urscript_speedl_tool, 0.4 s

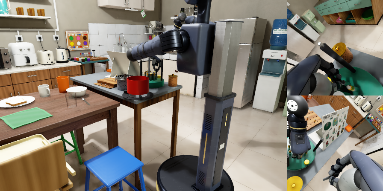R 240 96 1689, 12 99 -8, -83 14 54, 1, tips 15 39 124, 24 53 125, 7 58 125, -10 43 56, -22 42 51. L 107 305 1592, -2 100 -1, -95 -2 -32, 2, tips 15 -39 124, 24 -56 126, 6 -55 125, -10 -40 60, -21 -40 54. Base. Camera 1248, 0 32 95, 100 0 0

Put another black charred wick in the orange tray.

speedl(in_tool([0.000, 0.000, 0.000, 0.00, 0.00, 0.00]), a=5) # right
rq_move(255) # right
set_thumb([0.000, 0.000, 0.000]) # right
set_index([0.000, 0.000, 0.000]) # right
set_middle([0.000, 0.000, 0.000]) # right
set_ring([0.000, 0.000, 0.000]) # right
set_little([0.000, 0.000, 0.000]) # right
speedl(in_tool([0.000, 0.001, -0.078, 0.00, 0.00, 0.00]), a=5) # left
rq_move(255) # left
set_thumb([0.000, -0.003, -0.001]) # left
set_index([0.000, 0.000, 0.000]) # left
set_middle([0.000, 0.000, 0.000]) # left
set_ring([0.000, -0.001, -0.003]) # left
set_little([-0.001, -0.003, -0.006]) # left
set_base([0.000, 0.000, 0.000])
